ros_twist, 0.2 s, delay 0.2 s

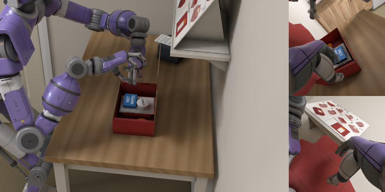R 506 -74 1017, 72 18 -67, 59 37 72, 70, tips 15 4 124, 24 89 125, 6 89 125, -10 40 66. L 484 74 874, 0 0 -100, -8 100 0, 32, tips 15 -23 124, 24 -70 125, 6 -70 125, -10 -40 66. Base. Camera 612 -1300 1892, -4 78 -63, 99 9 4

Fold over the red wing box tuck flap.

right_twist: {linear: {x: 0.066, y: 0.036, z: 0.049}, angular: {x: 0.27, y: -0.34, z: -0.50}}
right_gripper: {position: 0.070}
right_thumb: {thumb_x: 0.000, thumb_y: 0.000, thumb_z: 0.000}
right_index: {index_x: 0.000, index_y: 0.000, index_z: 0.000}
right_middle: {middle_x: 0.000, middle_y: 0.000, middle_z: 0.000}
right_ring: {ring_x: 0.000, ring_y: 0.000, ring_z: 0.000}
left_twist: {linear: {x: 0.000, y: 0.000, z: 0.000}, angular: {x: 0.00, y: 0.00, z: 0.00}}
left_gripper: {position: 0.032}
left_thumb: {thumb_x: 0.000, thumb_y: 0.000, thumb_z: 0.000}
left_index: {index_x: 0.000, index_y: 0.000, index_z: 0.000}
left_middle: {middle_x: 0.000, middle_y: 0.000, middle_z: 0.000}
left_ring: {ring_x: 0.000, ring_y: 0.000, ring_z: 0.000}
cmd_vel: {linear: {x: 0.000, y: 0.000}, angular: {z: 0.00}}
